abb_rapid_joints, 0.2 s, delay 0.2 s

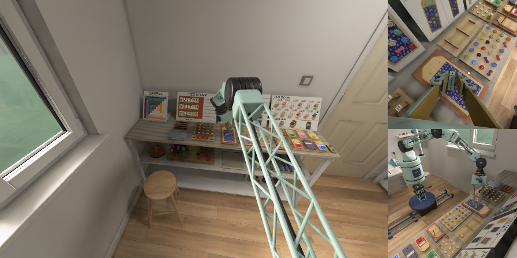R joints -10 70 55 -32 51 90, 1125 56 56, 22 -38 -90, -87 -50 0, 26. Torso joints 176. Base. Camera 66 222 821, 80 11 -59, 14 -99 0
MoveAbsJ [-10.3,69.5,54.9,-32.3,50.9,90.4], vmax, fine, tool0;
g_MoveTo 26.3;
Set_torso [176.1];
Set_base [0.0,0.0,0.0];

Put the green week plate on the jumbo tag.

MoveAbsJ [-9.9,67.1,59.8,-33.4,45.2,84.7], vmax, fine, tool0;
g_MoveTo 70.2;
Set_base [0.0,-0.1,0.0];
